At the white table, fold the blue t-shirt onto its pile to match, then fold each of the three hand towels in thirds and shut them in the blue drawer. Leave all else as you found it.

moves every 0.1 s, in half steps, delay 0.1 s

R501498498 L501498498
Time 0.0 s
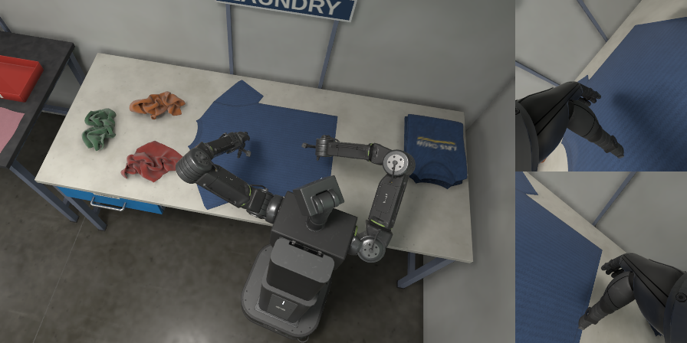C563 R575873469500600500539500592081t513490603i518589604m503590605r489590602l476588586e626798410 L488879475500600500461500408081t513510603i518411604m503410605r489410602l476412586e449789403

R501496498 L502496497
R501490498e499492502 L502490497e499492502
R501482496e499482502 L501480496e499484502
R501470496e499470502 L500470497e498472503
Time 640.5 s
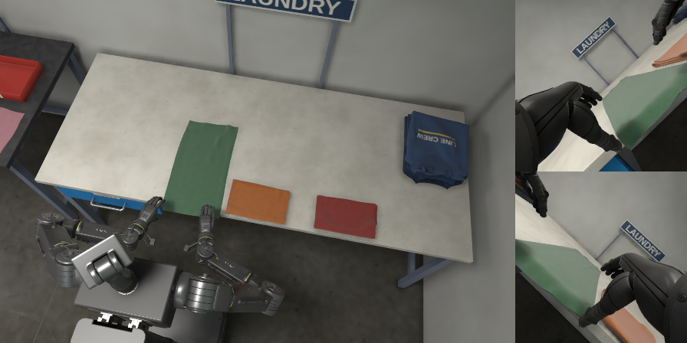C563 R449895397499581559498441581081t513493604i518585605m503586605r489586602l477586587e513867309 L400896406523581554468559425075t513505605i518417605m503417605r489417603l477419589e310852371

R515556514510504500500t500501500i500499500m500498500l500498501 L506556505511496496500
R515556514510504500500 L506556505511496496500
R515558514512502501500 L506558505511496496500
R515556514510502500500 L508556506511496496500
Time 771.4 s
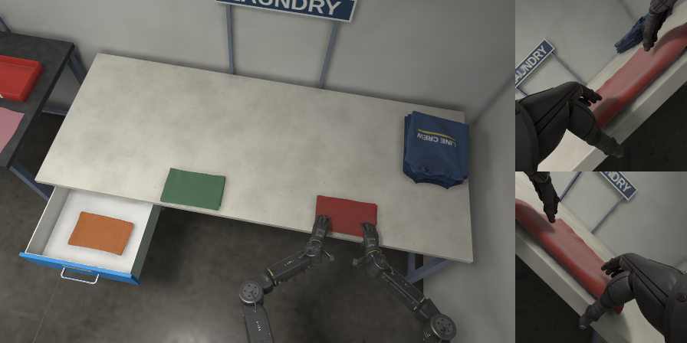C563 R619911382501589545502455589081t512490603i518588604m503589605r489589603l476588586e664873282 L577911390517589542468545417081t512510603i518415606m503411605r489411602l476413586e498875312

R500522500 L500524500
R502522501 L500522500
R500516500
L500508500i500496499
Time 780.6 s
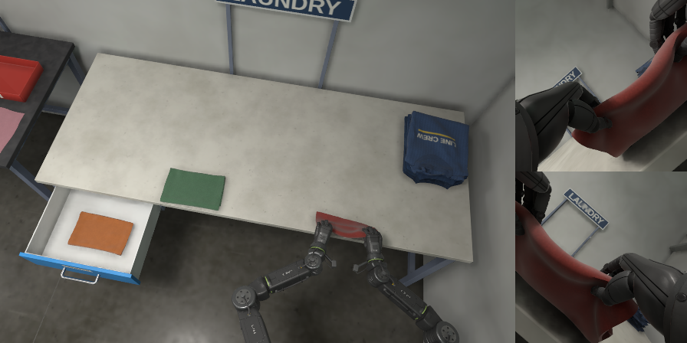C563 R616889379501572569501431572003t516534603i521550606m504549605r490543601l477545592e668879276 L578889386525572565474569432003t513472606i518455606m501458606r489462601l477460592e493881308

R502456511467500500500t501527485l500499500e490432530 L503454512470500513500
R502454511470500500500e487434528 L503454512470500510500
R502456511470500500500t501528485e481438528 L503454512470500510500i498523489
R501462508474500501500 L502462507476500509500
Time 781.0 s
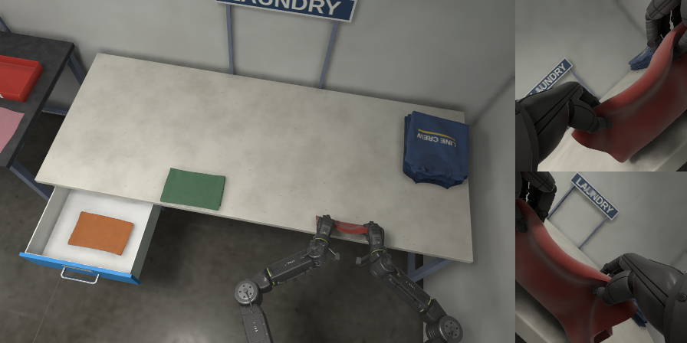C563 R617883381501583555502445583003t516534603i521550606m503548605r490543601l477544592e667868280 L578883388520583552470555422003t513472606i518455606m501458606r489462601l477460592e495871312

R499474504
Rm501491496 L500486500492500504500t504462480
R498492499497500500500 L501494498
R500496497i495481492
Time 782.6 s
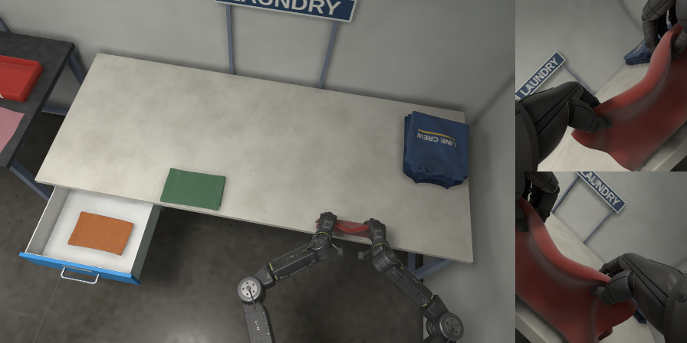C563 R617880382501588547502453588002t517533604i523548606m505548606r490544601l477543592e665862283 L579880389517588544469547418003t513472606i518455606m501458606r490462601l477460592e498864314

Ri493482492
hold
Ri494481492
Ri496480491
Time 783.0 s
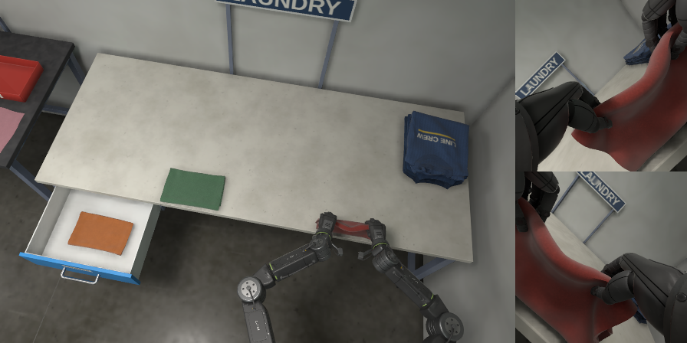C563 R617880382501588547502453588002t516534604i519549606m504547606r490543601l477543592e665862283 L579880389517588544469547418003t513472606i518455606m501458606r490462601l477460592e498864314

hold
Ri496480491m500490495
hold
Rl500499500
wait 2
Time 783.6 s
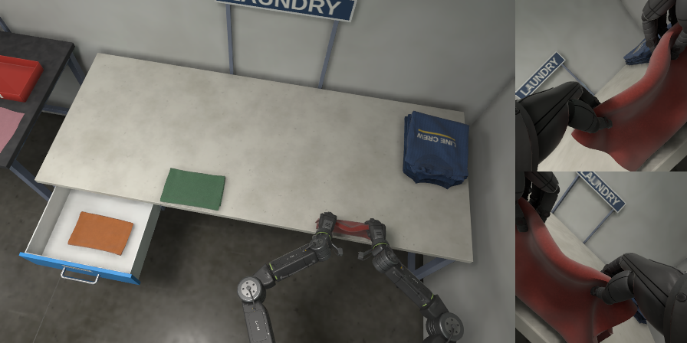C563 R617880382501588547502453588002t516533604i520549606m504547605r490543601l477542592e665862283 L579880389517588544469547418003t513472606i518455606m501458606r490462601l477460592e498864314

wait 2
R498482489490500500500 L497482490490500503500
R497470480480500500500 L496470482482500507500
R494468468477500500500 L494468468480500507500
R493478460480500500500 L493480460482500507500
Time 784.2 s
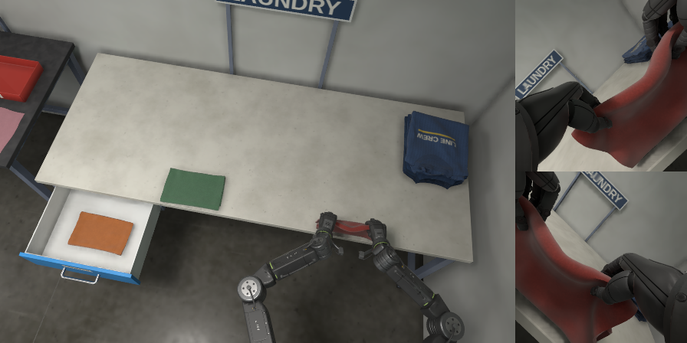C563 R617877380501591542502458591002t516533604i520549606m504547605r490543601l477542592e665860283 L578877387515591539468542415003t513472606i518455606m501458606r490462601l477460592e498862314

R491490456484500501500 L492490454485500506500
R489496454487500500500 L492496454488500506500
R490498453487500500500 L490498453488500506500
R490500453487500500500 L490498453488500506500
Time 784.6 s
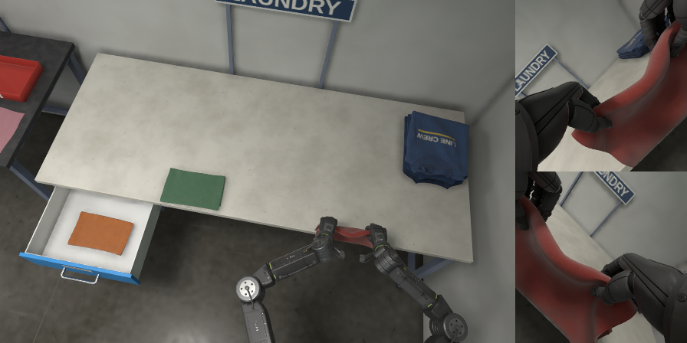C563 R615876373500594534502466594002t516533604i520549606m504547605r490543601l477542592e666857283 L577876380512594532467534412003t513472606i518455606m501458606r490462601l477460592e497860314

R490502453488500499500e512490491 L490500453488500503500e485490496
R489506452488500499500e513490490 L490504453489500504500e485488496
R490508450490500500500e514482488 L490508450490500503500e479486494
R490510450490500500500e515476486 L490510450490500503500e479478494
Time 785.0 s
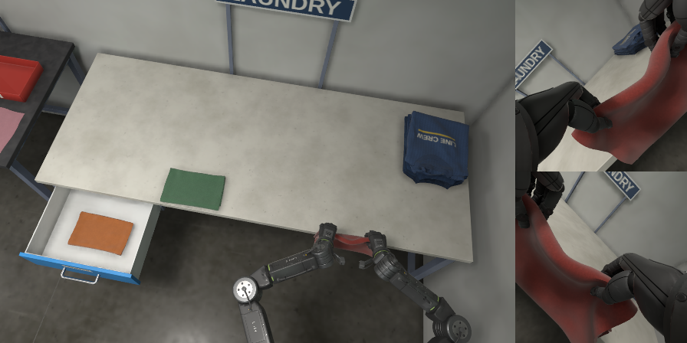C563 R613877365501596528502472596002t516533604i520549606m504547605r490543601l477542592e669855280 L575877372510596526466528410003t513472606i518456606m501458606r490462601l477460592e493858313

R490510450490500500500e516466485 L490512450490500503500e476472495
R490510450490500500500e514466485 L490510450489500504500e481464496
R490510450490500500500e514464485 L490510450e480462493
R490510450490500500500e511464486 L490510450491500506500e482464494
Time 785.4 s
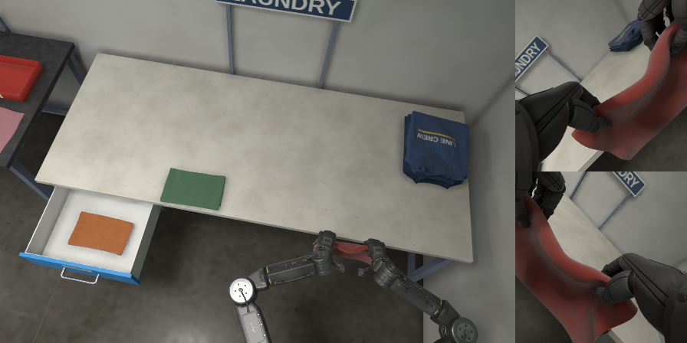C563 R612878358501597524502476597002t516533604i520548606m504547605r490543601l477542592e671851279 L574878365509597522466524409003t513472606i518456606m501458606r490462601l477460592e490854313

R491510451490500500500e511462486 L490510450492500504500e482464491
R490510453490500500500e508464486 L490510453490500503500e483464492
R494508465e504474491 L492508464493500502500e489474494
Le495484496
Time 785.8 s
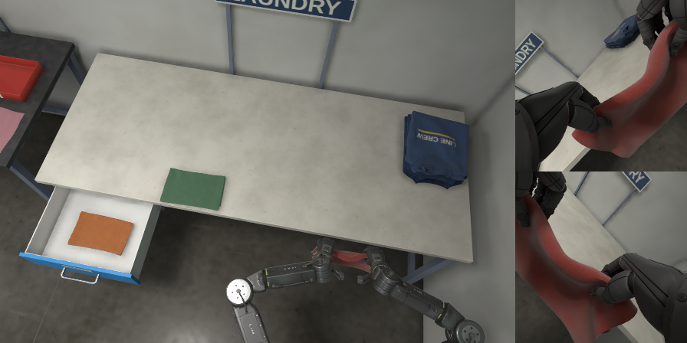C563 R611880350501598519502481598002t516533604i520548606m504547605r490543601l477542592e673846276 L573880357507598518465519408003t513472606i518456606m501458606r490462601l477460592e487849311

R499500492497500500500
hold
R500498497
hold
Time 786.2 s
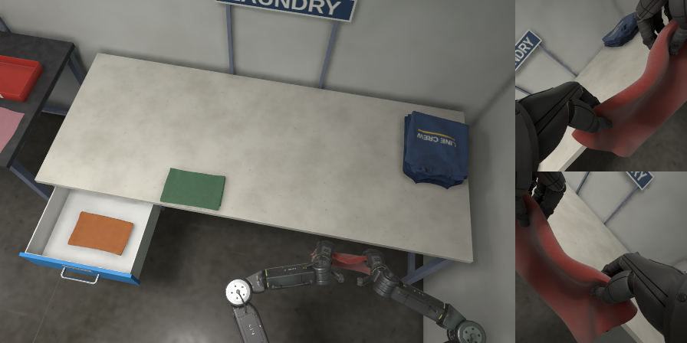C563 R610881349500598517502483598002t516533604i520548606m504547605r490543601l477542592e674844275 L572881356506598517465518408003t513472606i518456606m501458606r490462601l477460592e487846311

hold
hold
hold
hold
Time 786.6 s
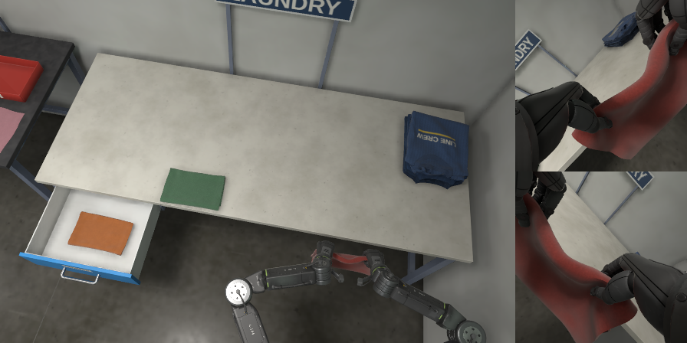C563 R610881348500598517502483598002t516533604i520548606m504547605r490543601l477542592e674844275 L572881356506598517465518408003t513472606i518456606m501458606r490462601l477460592e487846311

hold
hold
hold
hold
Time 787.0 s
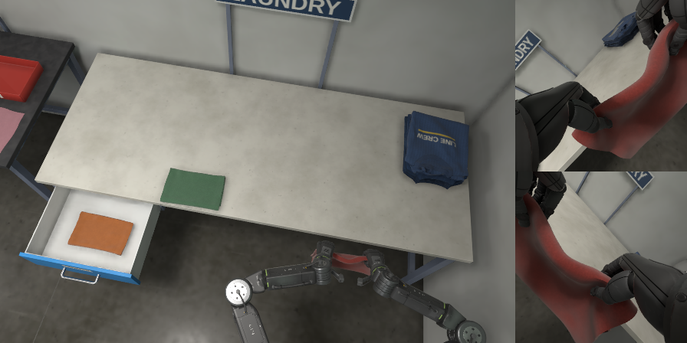C563 R610881348500598517502483598002t516533604i520548606m504547605r490543601l477542592e674844275 L572881356506598517465518408003t513472606i518456606m501458606r490462601l477460592e487846311

hold
hold
hold
hold
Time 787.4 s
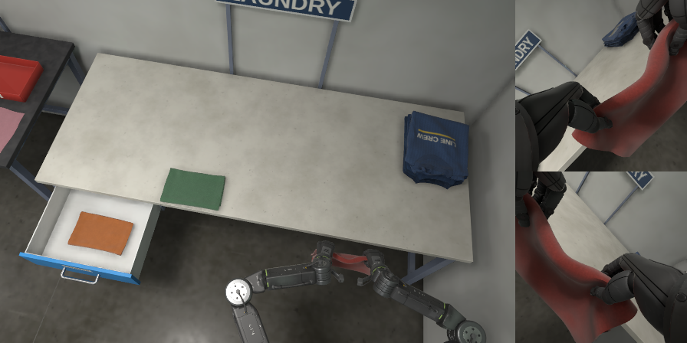C563 R610881348500598517502483598002t516533604i520548606m504547605r490543601l477542592e674844275 L572881356506598517465518408003t513472606i518456606m501458606r490462601l477460592e487846311

hold
hold
hold
hold
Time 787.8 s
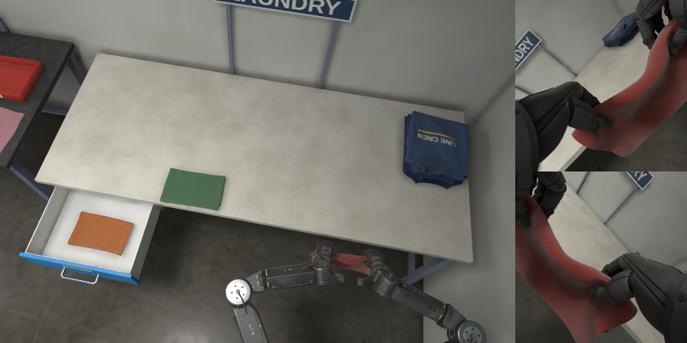C563 R610881348500598517502483598002t516533604i520548606m504547605r490543601l477542592e674844275 L572881356506598517465518408003t513472606i518456606m501458606r490462601l477460592e487846311

hold
hold
hold
B500502500
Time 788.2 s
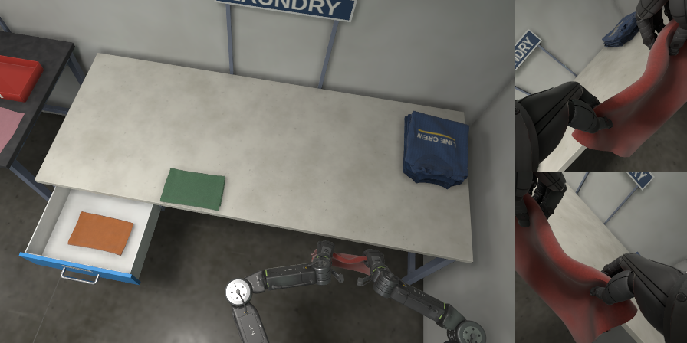C563 R610881348500598517502483598002t516533604i520548606m504547605r490543601l477542592e674844275 L572881356506598517465518408003t513472606i518456606m501458606r490462601l477460592e487846311

B500506500
B500511500
B500516500
L496498499 B500520500
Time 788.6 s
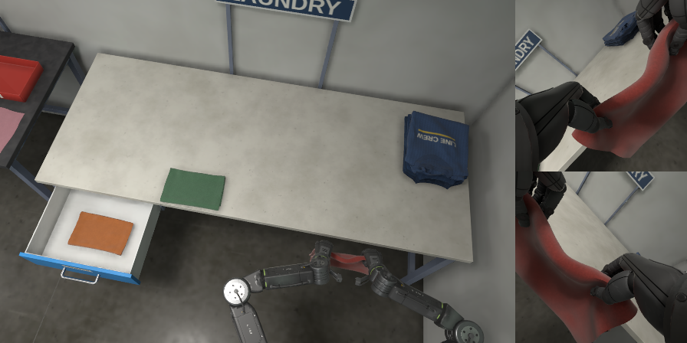C563 R608881349500598517502483598002t516533604i520548606m504547605r490543601l477542592e671844276 L570881356506598517465518408003t513472606i518456606m501458606r490462601l477460592e484846311

B500525500
B500529500
B500534500
B500538500
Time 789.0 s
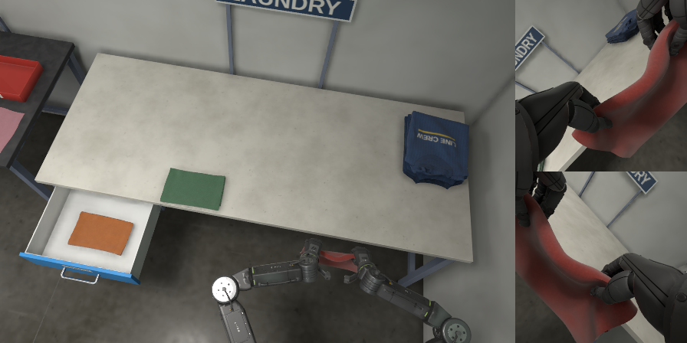C563 R595881351500598517502483598002t516533604i520548606m504547605r490543601l477542592e658844278 L557881359506598517465518408003t513472606i518456606m501458606r490462601l477460592e471846313

B500542500
B500546500
B500550500
B500553499
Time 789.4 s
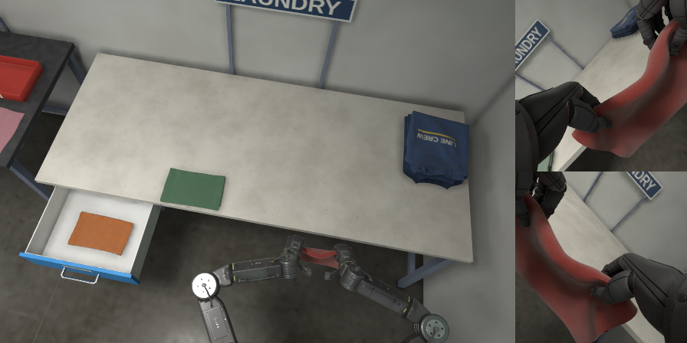C563 R579881354500598517502483598002t516533604i520548606m504547605r490543601l477542592e645844281 L541881362506598517465518408003t513472606i518456606m501458606r490462601l477460592e458846316

B500556499
B500560500
B500563500
B501566500
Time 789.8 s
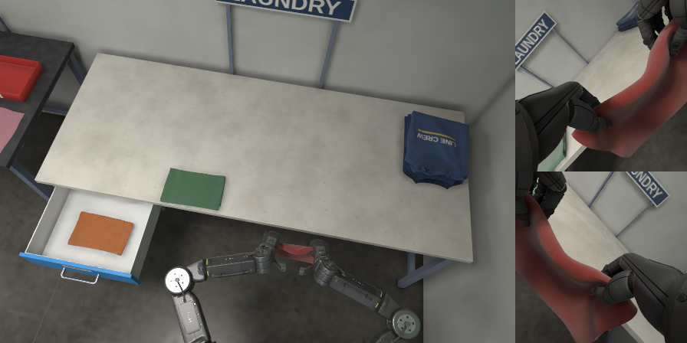C563 R556881359500598517502483598002t516533604i520548606m504547605r490543601l477542592e622844285 L518881366506598517465518408003t513472606i518456606m501458606r490462601l477460592e435846320

B501568500
B500570500
B500572500
B500574500
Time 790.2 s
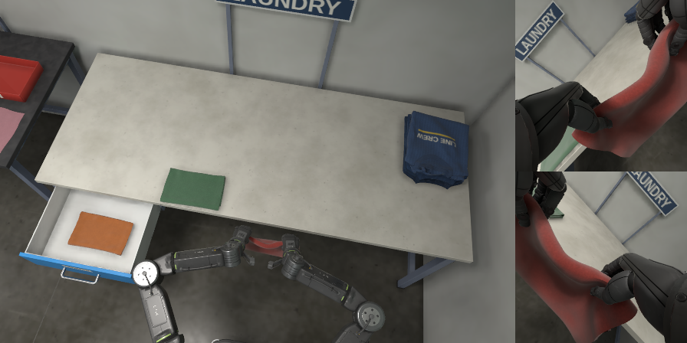C563 R528881364500598517502483598002t516533604i520548606m504547605r490543601l477542592e594844290 L490881372506598516465518408003t513472606i518456606m501458606r490462601l477460592e408846326

B500576500
B500577500
B500578499
B500579499
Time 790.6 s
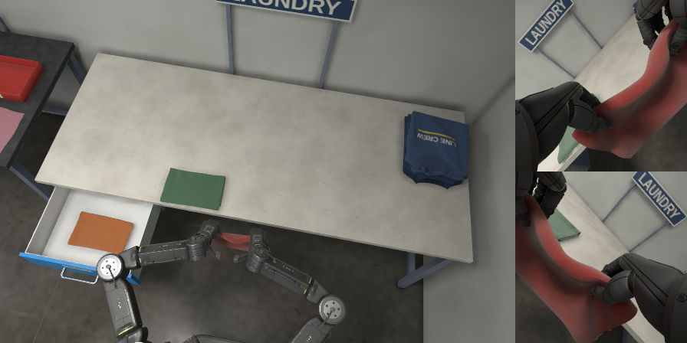C563 R497881370500598517502483598002t516533604i520548606m504547605r490543601l477542592e564844296 L458881377506598517465518408003t513472606i518456606m501458606r490462601l477460592e377846332

B500579500
B500579500
B500579500
B500579500
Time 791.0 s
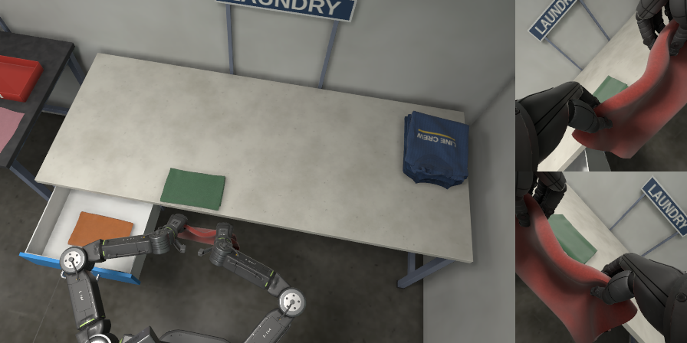C563 R464881376501598517502483598002t516533604i520548606m504547605r490543601l477542592e531844302 L426881384506598517465518408003t513472606i518456606m501458606r490462601l477460592e345846338

B500578500
B500577500
B501575500
B501574499
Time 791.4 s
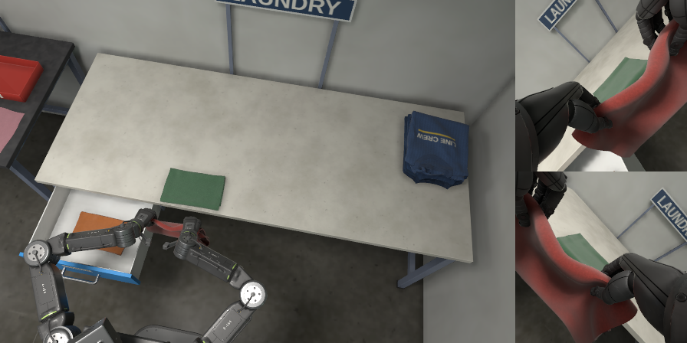C563 R432881382501598517502483598002t516533604i520548606m504547605r490543601l477542592e499844308 L394881390507598517465518408003t513472606i518456606m501458606r490462601l477460592e312846344

B500572499
B500570500
B500567500
B500565500
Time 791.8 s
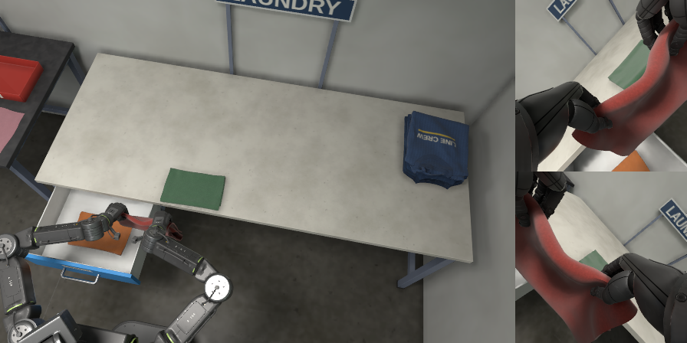C563 R403881388501598517502483598002t516533604i520548606m504547605r490543601l477542592e470844314 L365881395507598517465518408003t513472606i518456606m501458606r490462601l477460592e283846350

B500563500
B500560500
B500556500
B500552500
